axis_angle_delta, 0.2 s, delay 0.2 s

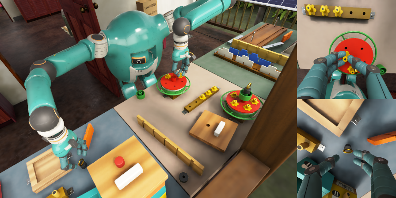R 585 -489 72, 3 0 -100, -76 65 -2, 34, tips 0 -26 146, 12 25 146, -12 25 146. L 412 78 122, 0 1 -100, 19 -98 -1, 3, tips 0 10 145, 12 -9 146, -12 -10 146. Base. Camera 995 -331 654, -67 25 -70, 44 89 -10

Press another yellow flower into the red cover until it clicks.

right position: 0.0 0.0 0.0; gripper: 3.4; thumb: 0.0 0.0 0.0; index: 0.0 0.0 0.0; middle: 0.0 0.0 0.0
left position: 0.6 0.1 -0.4; rotation: -0.01 0.03 -1.00 2.0; gripper: 0.0; thumb: 0.0 -0.8 -0.3; index: 0.0 0.5 -0.2; middle: 0.0 0.6 -0.2
base: 0.0 0.0 0.0
